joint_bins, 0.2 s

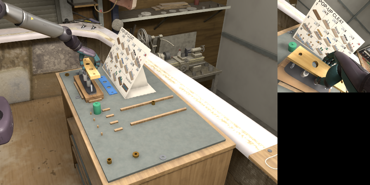R joints -47 32 -21 91 -17 28 46, 580 268 153, 0 0 -100, 100 -2 0, 49, tips 15 15 124, 21 79 126, 4 79 125, -12 79 122, -28 75 109. Torso joints 706. Base. Camera 270 -1053 792, 36 77 -52, 91 -42 0

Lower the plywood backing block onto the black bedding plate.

122 126 124 135 125 125 133 91 128 128 128 128 128 128 128 128 128 128 128 128 128 128 128 128 128 128 128
